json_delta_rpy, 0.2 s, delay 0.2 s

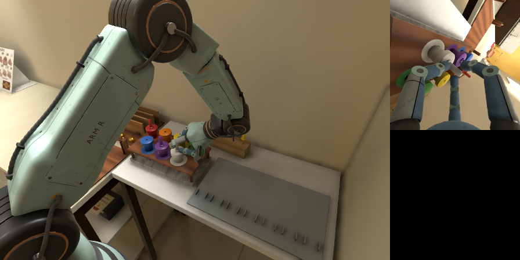R 402 107 145, -22 75 -62, -8 62 78, 25, tips 0 -20 147, 18 10 145, -19 10 146. Base. Camera 11 -340 644, 59 55 -60, 65 -76 -5

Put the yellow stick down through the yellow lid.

{"arm": {"position": {"x": 4.9, "y": -8.5, "z": 23.0}, "grip": 0.22, "thumb": {"thumb_x": 0.0, "thumb_y": -3.5, "thumb_z": 0.1}, "index": {"index_x": 2.3, "index_y": 1.0, "index_z": -0.1}, "middle": {"middle_x": -1.9, "middle_y": 1.9, "middle_z": 0.0}}}
